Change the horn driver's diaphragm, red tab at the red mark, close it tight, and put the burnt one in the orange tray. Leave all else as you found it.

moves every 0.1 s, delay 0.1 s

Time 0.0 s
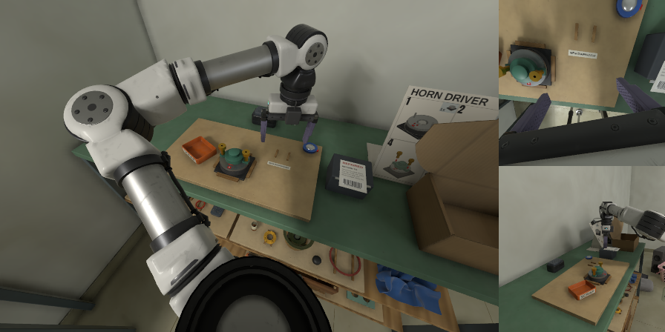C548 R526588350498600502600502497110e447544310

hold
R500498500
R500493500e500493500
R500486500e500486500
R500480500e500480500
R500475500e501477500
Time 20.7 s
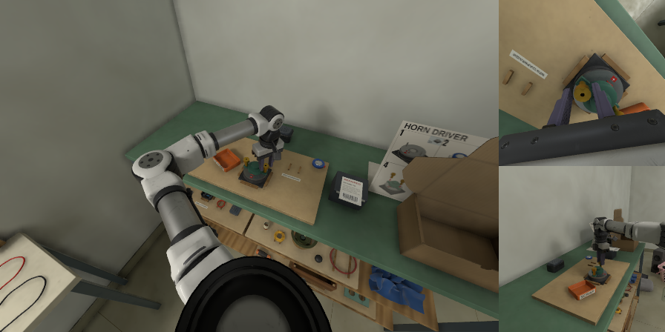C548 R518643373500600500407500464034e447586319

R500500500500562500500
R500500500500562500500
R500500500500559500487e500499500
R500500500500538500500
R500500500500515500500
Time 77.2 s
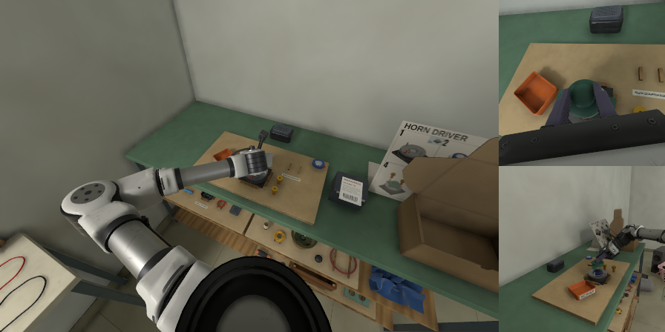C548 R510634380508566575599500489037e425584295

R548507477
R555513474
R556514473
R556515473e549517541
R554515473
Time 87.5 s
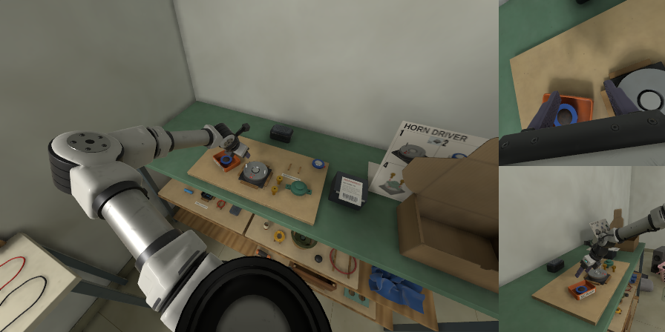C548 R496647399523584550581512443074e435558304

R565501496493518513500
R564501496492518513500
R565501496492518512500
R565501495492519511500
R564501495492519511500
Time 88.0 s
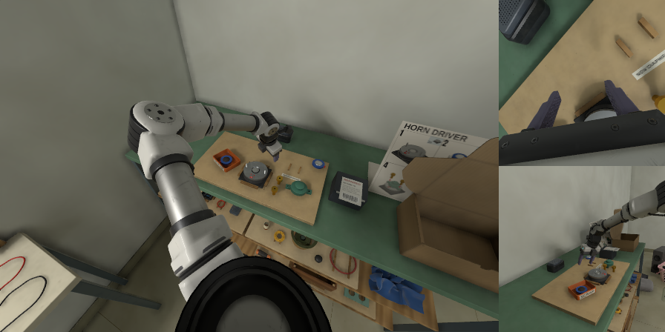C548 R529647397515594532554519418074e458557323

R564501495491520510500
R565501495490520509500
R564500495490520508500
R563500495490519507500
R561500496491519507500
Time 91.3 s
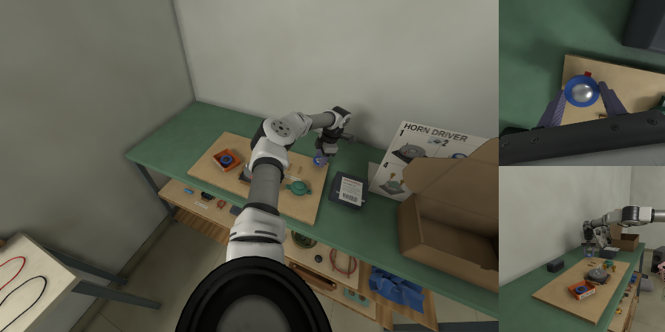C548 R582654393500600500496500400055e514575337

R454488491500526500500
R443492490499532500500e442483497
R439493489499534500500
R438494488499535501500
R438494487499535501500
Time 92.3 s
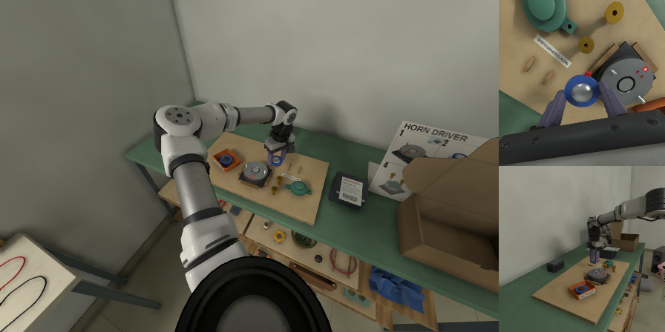C548 R527644382500600501410500457055e460562326

R455507491499525501500
R473516495499515501500
R489521498
R499516500500501500500
hold
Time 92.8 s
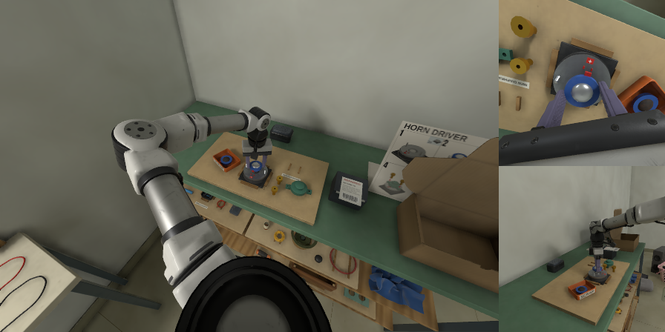C548 R508648378500600499400500491055e447564317

R500500500
hold
hold
R500502500500501500500
R500504499
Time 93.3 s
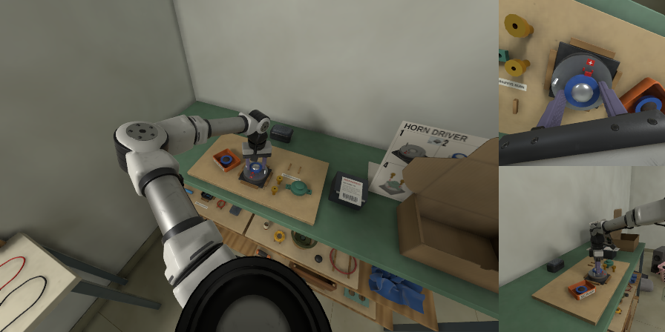C548 R508650378500600500400500491055e447565318

R500505499
R500505500
R500505500
R500504500
R500503500
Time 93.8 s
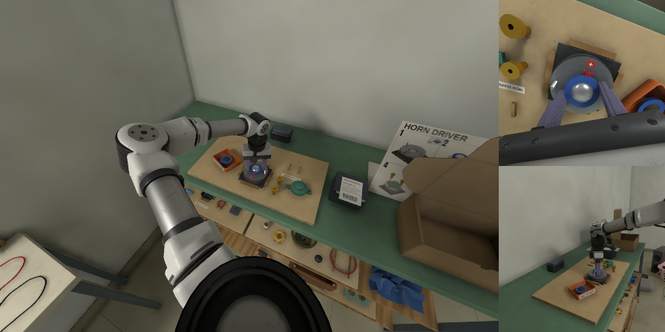C548 R508652378500600500400500492055e447566318

hold
hold
R500502500500501501510
R500502500500501501508
hold
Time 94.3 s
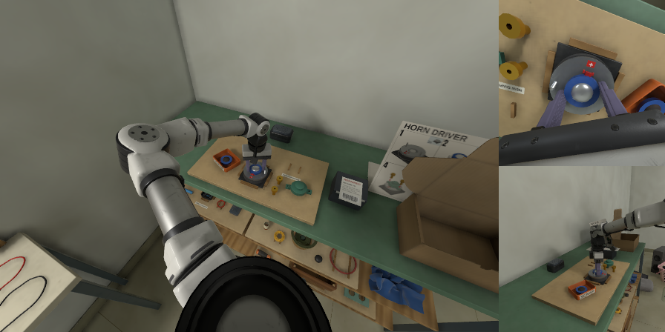C548 R509653378500600500400500493055e447566318

hold
R500501500500500500500
hold
R500494500
R500485500
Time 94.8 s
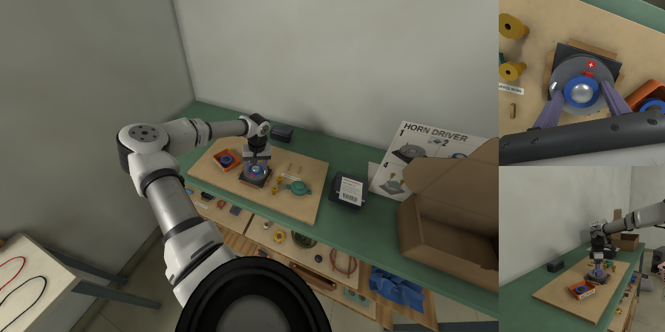C548 R508653378500600500400500493063e447566318

R502477499501496500493
R505474497503490500500
R511479495506478499500
R518489492510464498500
R523498490513455496500
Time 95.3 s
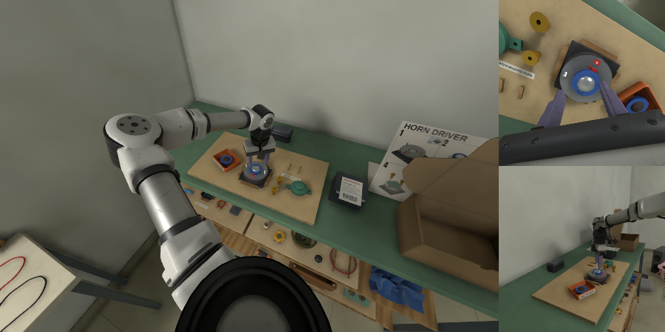C548 R512642377500600506404502471056e447560316

R525501488514452493500
R525502488514451490500e501502501
R525502488514451488500e501510504
R525502489514452486500e503511506
R525501489515453484500e506510508
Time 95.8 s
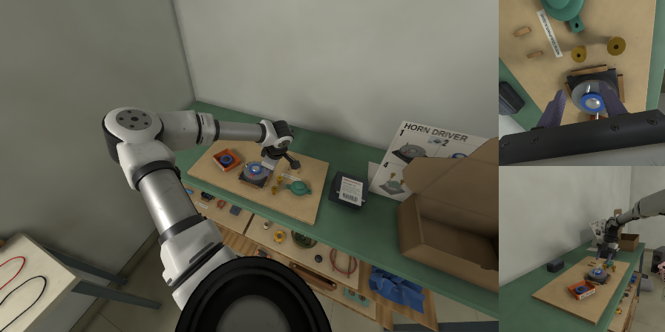C548 R524643370499596529460526412056e448557316

R525502488515453481500
R525502488515454479500
R525502488514456477500
R525501488515457475500
R525501488515458473500e515534514
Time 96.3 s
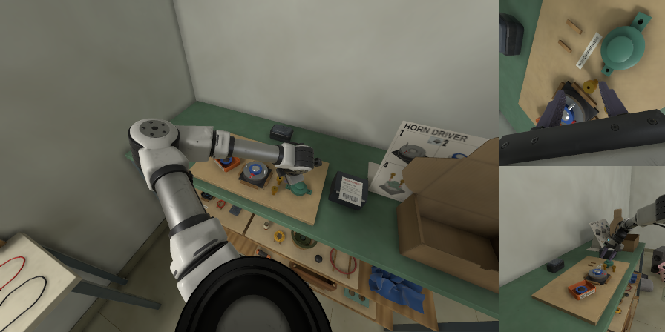C548 R537644364498586551545546424056e452566321

R524501488515460472500e518533514
R524501487515463471500
R525501487515464469500e522544511
R522503488514468470500e528525512
R517507491511475476500e527501513
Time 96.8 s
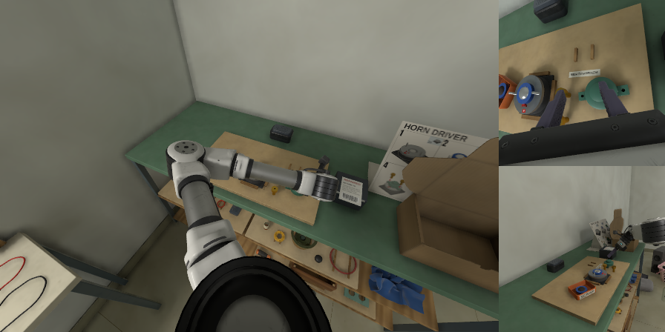C548 R549644358497572570597519485056e461586328

R511508495507485484500e521494509
R505504498503493492500e510496504
hold
hold
hold
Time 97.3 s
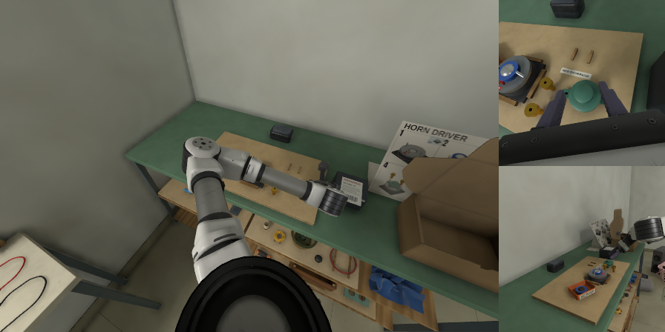C548 R553646356497566575600500505056e470586332

R500508503e502492502
R499515507e507487503
R499517508e505494502
R499515507e502500501
R500510504500501500500e501503500
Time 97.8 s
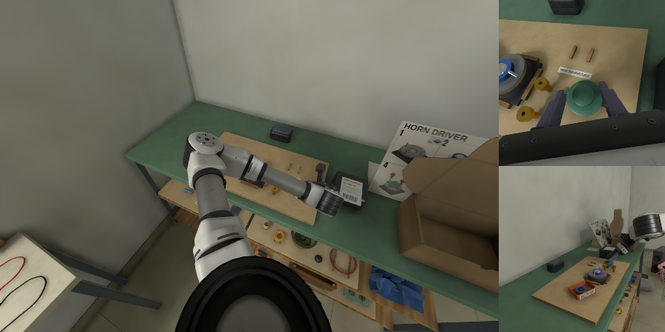C548 R553652358496566575600500505056e471583332

hold
R500500500
R499500499500500500475
hold
R500500500
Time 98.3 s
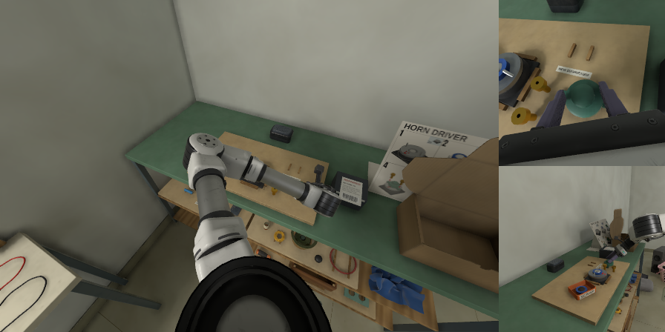C548 R553653359497566575600500504056e471584332

hold
hold
hold
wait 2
R500490500
R500480500
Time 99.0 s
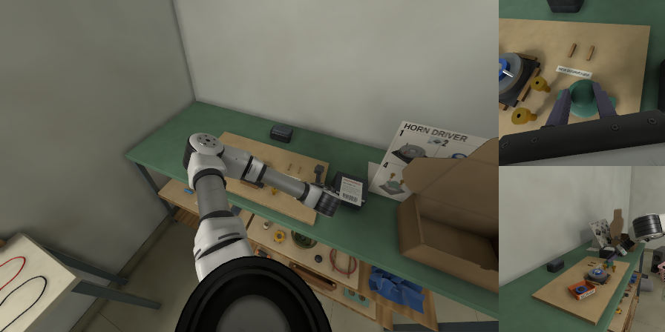C548 R553653359497566575600500504037e471584332

R497474501
R493473503
R482477508500501500500
R471482513500503500500
R457487518500504500500e451477472
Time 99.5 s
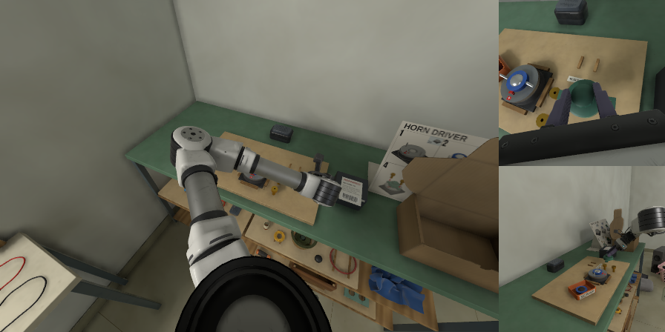C548 R548641361498566575600500503037e465577330

R448489522500505500500e446476463
R444490524500505500500e444477456
R443491524500505500500e450479453
R445491523500505500500e458481453
R449493521500505500500e467483457
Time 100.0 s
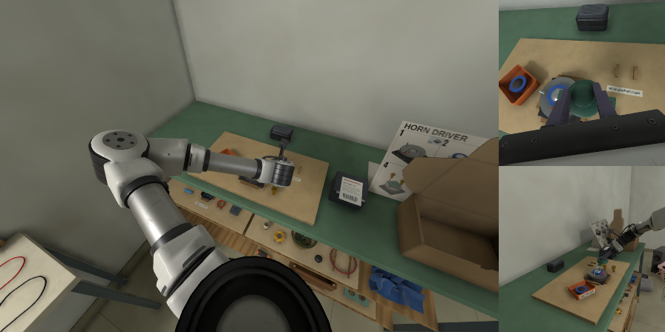C548 R522636373504566575600500494037e439565311

R464502515
R481511508500502500500
R494511503
hold
hold
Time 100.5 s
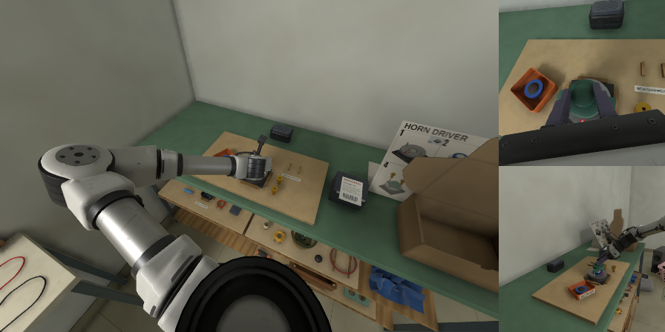C548 R509638378508566574599500489037e429563298

hold
hold
R500500502
R500501504
R500503504
R501504502
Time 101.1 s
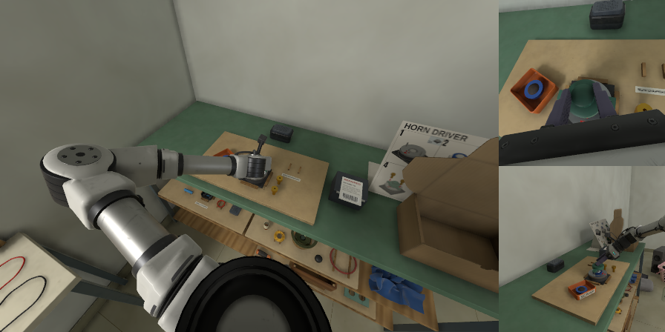C548 R509638379508566574599500490037e429563299

R500505501
R500505500
R500505500
R500505500
R500506500
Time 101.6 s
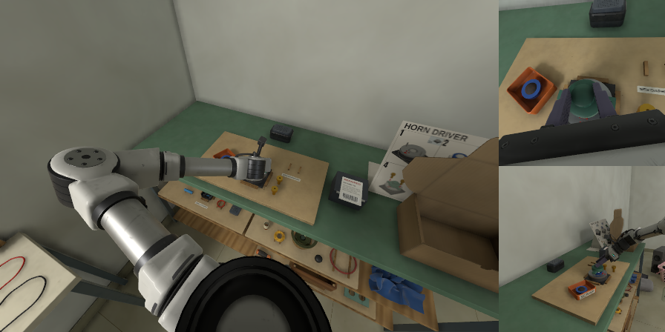C548 R509641379508566574599500490037e429566300

R500506499e503503503
R500505499
R500505500501500501500
R500505500
R500505500
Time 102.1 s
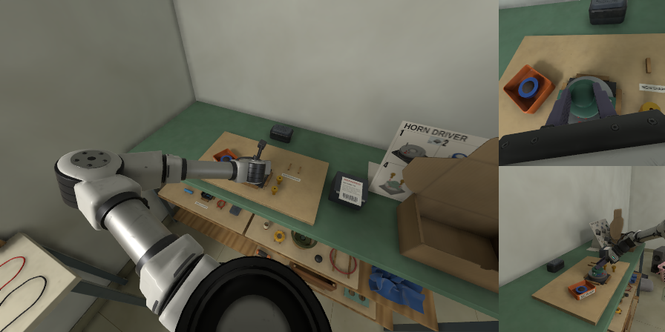C548 R509644379507566575599500490037e430568301

hold
R500501500
hold
hold
R500501500499500500519
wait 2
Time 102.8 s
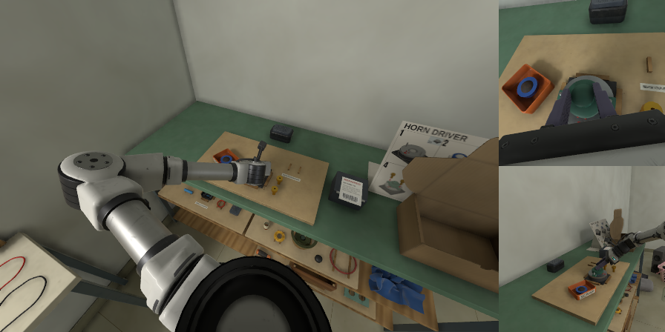C548 R509645379508566575599500490037e430569301

hold
hold
hold
R500495500
R500485500
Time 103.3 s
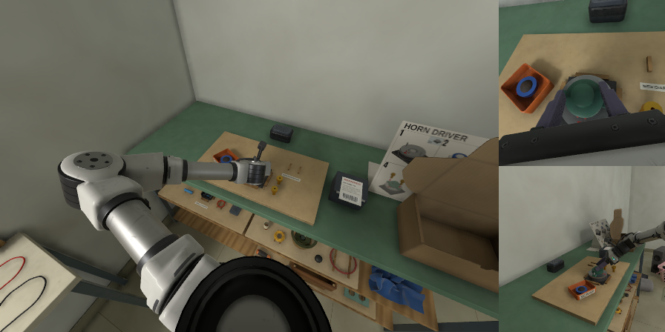C548 R509645379508566575599500490056e430569301

R503479499497500500486e504476499
R508478496492500501500e511466504
R517486493484500502500e521464513
R526498488475500503500e526480523
R533507484469500503500e531491530
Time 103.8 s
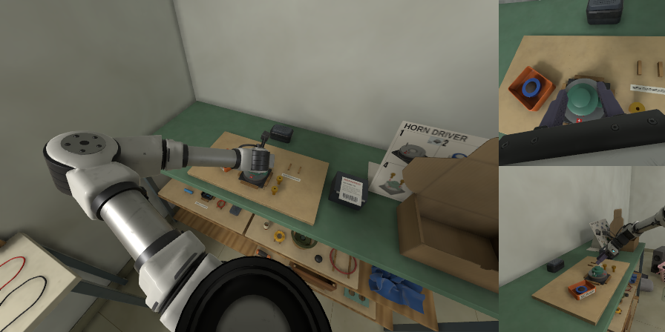C548 R512637378506574567599501490043e434557303

R535510482467500503500
R534510481466500503500
R535509480466500503500
R529512482472500502500
R518518489483500501500
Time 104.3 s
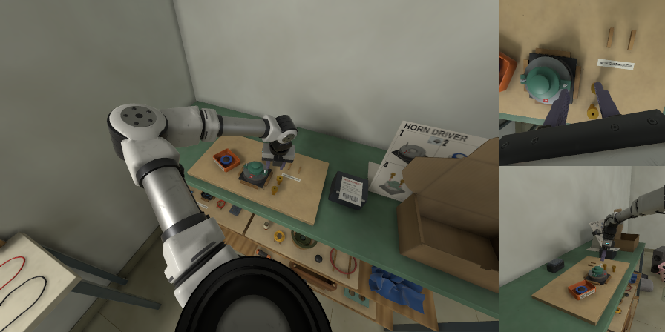C548 R529641369501599516599501489042e452556319

R506517495492500501500
R501509498
hold
hold
hold
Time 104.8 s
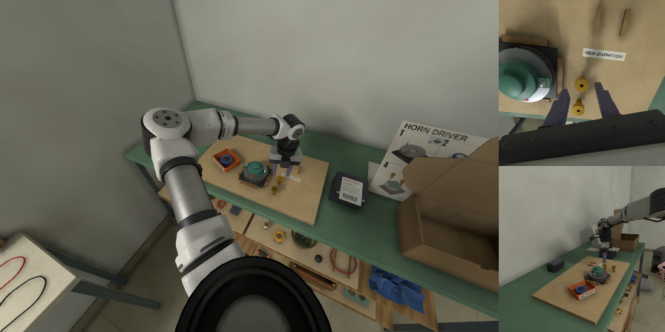C548 R533646366499600500599501488042e458562324

R500509500
R500516499500500499500
R500520499
R499517500
R500510500
